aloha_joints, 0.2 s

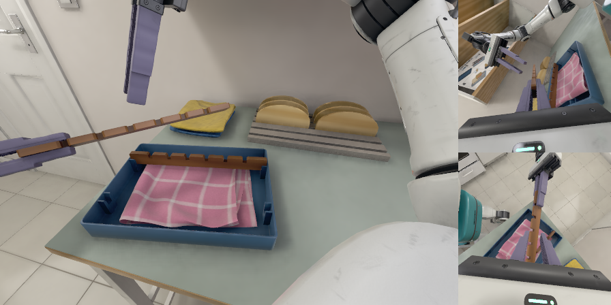R joints 128 36 -93 81 -49 94 -28, 454 -109 229, 5 38 -92, 99 -14 0, 30. L joints 95 48 -98 91 6 54 30, 470 9 168, -13 -99 0, -57 8 -82, 10. Torso joints 131. Base. Head -37 38. Camera 139 -52 333, 63 -47 -61, -60 -80 0
[1.655, 0.830, -1.708, 1.596, 0.106, 0.944, 0.518, 0.08, 2.241, 0.630, -1.615, 1.422, -0.857, 1.638, -0.497, 0.24, 0.131, 0.000, 0.000, 0.000, -0.644, 0.662]

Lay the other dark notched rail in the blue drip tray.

[1.709, 0.824, -1.778, 1.595, 0.165, 0.949, 0.620, 0.00, 2.234, 0.650, -1.605, 1.432, -0.847, 1.622, -0.499, 0.24, 0.129, 0.000, 0.000, 0.000, -0.644, 0.662]
